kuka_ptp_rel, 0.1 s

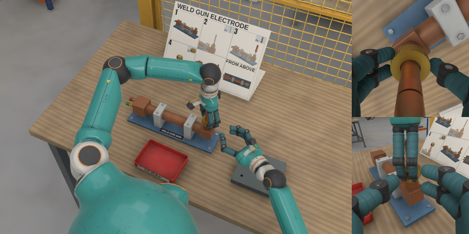R joints 48 43 -34 116 85 -29 65, 471 42 184, 29 95 -11, 96 -29 0, 24, tips 0 -21 146, 12 20 147, -12 20 147. L joints 103 58 -77 94 -80 88 123, 504 155 138, -1 -1 -100, 43 90 -1, 39, tips 0 29 146, 12 -26 147, -12 -27 147. Torso joints 461. Base. Camera -257 -397 1356, 45 42 -79, 65 -76 -3

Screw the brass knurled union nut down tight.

R: GRIP(23.9)
L: PTP_REL {A1 -0.43, A2 -0.27, A3 0.72, A4 -0.25, A5 -0.26, A6 0.63, A7 -11.93}
L: GRIP(20.1)
L: SET_thumb({thumb_x 0.0, thumb_y -10.1, thumb_z -4.9})
L: SET_index({index_x 0.0, index_y 8.7, index_z -2.0})
L: SET_middle({middle_x 0.0, middle_y 7.7, middle_z -2.3})
